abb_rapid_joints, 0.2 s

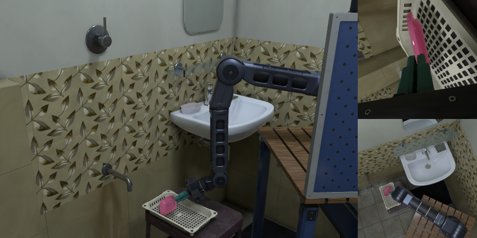R joints -82 75 3 107 -7 -62 86, 179 669 532, -3 86 -50, 2 -50 -86, 3. Camera -1311 746 1501, 93 -5 -35, -5 -100 1
MoveAbsJ [-82.4,75.3,3.0,107.1,-7.0,-61.8,86.2], vmax, fine, tool0;
g_MoveTo 2.6;

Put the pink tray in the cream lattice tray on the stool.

MoveAbsJ [-82.7,75.1,2.9,106.3,-6.5,-55.6,86.3], vmax, fine, tool0;
g_MoveTo 12.6;
